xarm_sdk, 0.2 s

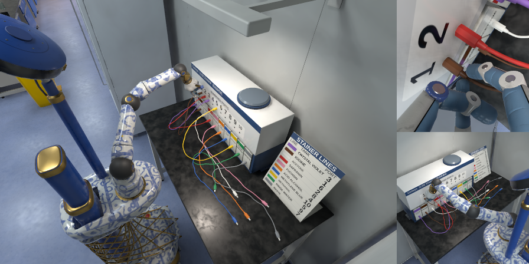R 649 341 1056, 47 15 -87, -88 11 -46, 21, tips 0 28 103, 12 7 146, -12 7 147. Base. Camera 114 -739 1892, 31 64 -70, 88 -47 -3
arm.set_servo_cartesian([648.6, 341.3, 1056.4, -152.0, 10.4, -91.5])
arm.set_gripper_position(128)
arm.move_thumb(0.0, 28.1, 102.6)
arm.move_index(11.9, 6.8, 146.2)
arm.move_middle(-12.5, 6.9, 146.5)
base.move(0.0, 0.0, 0.0)

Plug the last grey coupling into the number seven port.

arm.set_servo_cartesian([636.8, 322.2, 1073.1, -152.3, 10.0, -94.6])
arm.set_gripper_position(125)
arm.move_index(11.8, 6.6, 146.2)
arm.move_middle(-12.2, 6.9, 146.5)
